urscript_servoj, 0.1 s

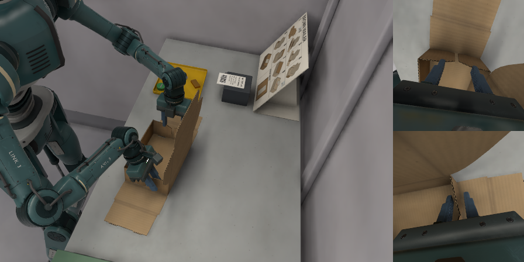R joints 36 33 -70 106 19 -83 79, 441 -130 48, 44 -8 -90, -20 -98 -1, 24. L joints 43 21 -55 88 45 -97 126, 468 105 83, 3 -1 -100, 97 -24 3, 58. Torso joints 494. Base. Camera 552 -803 1016, 0 69 -72, 99 9 8
servoj([0.6283, 0.5714, -1.2271, 1.8463, 0.3328, -1.4410, 1.3787]) # right
rq_move(199) # right
servoj([0.7477, 0.3684, -0.9660, 1.5332, 0.7830, -1.6875, 2.1920]) # left
rq_move(120) # left
set_torso([0.494])
set_base([0.000, 0.000, 0.0000])

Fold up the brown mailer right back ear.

servoj([0.6673, 0.6039, -1.2137, 1.9427, 0.3912, -1.5242, 1.3855]) # right
servoj([0.7358, 0.3616, -0.9752, 1.4916, 0.7849, -1.6649, 2.1741]) # left
rq_move(115) # left
set_base([0.000, 0.000, 0.0001])
